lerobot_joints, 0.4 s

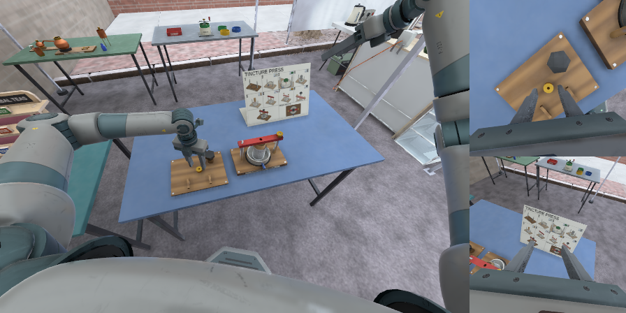R joints 80 34 -40 74 -107 84 -10, 841 -248 425, 55 45 -71, 63 -78 0, 71. L joints 70 50 -88 118 -108 84 62, 508 247 53, 0 0 -100, -12 -99 0, 52. Torso joints 722. Base. Camera 130 12 659, 60 10 -79, 16 -99 0
{"right_j1.pos": 79.5, "right_j2.pos": 34.0, "right_j3.pos": -40.2, "right_j4.pos": 73.8, "right_j5.pos": -106.9, "right_j6.pos": 83.5, "right_j7.pos": -9.5, "right_grip.pos": 56, "left_j1.pos": 70.3, "left_j2.pos": 50.0, "left_j3.pos": -88.1, "left_j4.pos": 118.0, "left_j5.pos": -107.6, "left_j6.pos": 84.3, "left_j7.pos": 61.7, "left_grip.pos": 41, "t1.pos": 722.2, "forward.pos": 0.0, "left.pos": 0.0, "turn_left.pos": 0.0}

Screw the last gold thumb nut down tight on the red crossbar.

{"right_j1.pos": 79.5, "right_j2.pos": 34.0, "right_j3.pos": -40.2, "right_j4.pos": 73.8, "right_j5.pos": -106.9, "right_j6.pos": 83.5, "right_j7.pos": -9.5, "right_grip.pos": 56, "left_j1.pos": 68.3, "left_j2.pos": 49.3, "left_j3.pos": -88.8, "left_j4.pos": 116.6, "left_j5.pos": -109.8, "left_j6.pos": 82.7, "left_j7.pos": 61.5, "left_grip.pos": 41, "t1.pos": 722.2, "forward.pos": 0.0, "left.pos": 0.0, "turn_left.pos": 0.0}
